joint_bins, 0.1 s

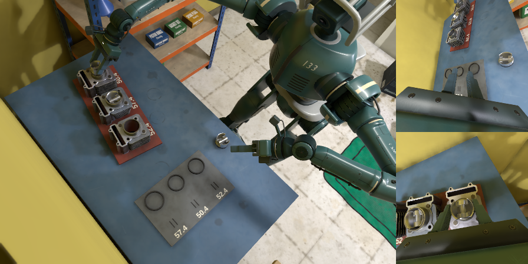R joints 95 53 -103 65 -89 47 12, 669 -417 926, 58 4 -81, 4 -100 -2, 49. L joints 116 74 -118 139 -116 33 -25, 420 146 1003, 58 -58 -57, -70 0 -71, 22. Torso joints 345. Base. Camera 834 380 1866, -34 -35 -87, -85 51 13

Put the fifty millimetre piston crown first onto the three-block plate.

126 127 128 127 128 126 128 92 128 128 128 128 128 128 128 52 128 128 128 128
